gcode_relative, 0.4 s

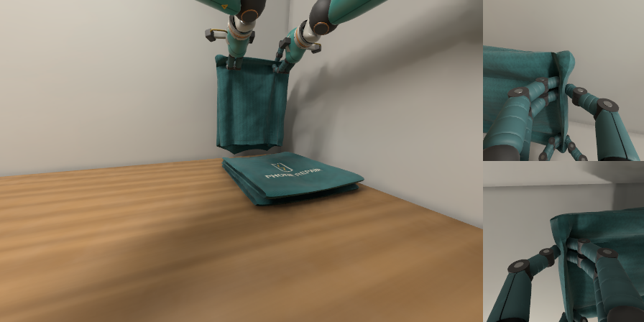R 878 -131 360, 95 27 -17, -17 -4 -99, 3, tips 0 -10 143, 12 9 144, -12 9 144. L 821 30 358, 97 19 -17, 17 3 98, 4, tips 0 10 143, 12 -11 145, -12 -12 145. Base. Head 0 15. Camera 192 0 181, 97 0 -26, 0 -100 0

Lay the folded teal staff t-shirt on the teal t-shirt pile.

T1 G91 G1 X-1.5 Y-0.3 Z-10.5 A0.0 B0.6 C0.0 S0.0
T2 G91 G1 X-1.5 Y-0.3 Z-10.6 A-0.4 B0.6 C0.0 S0.0
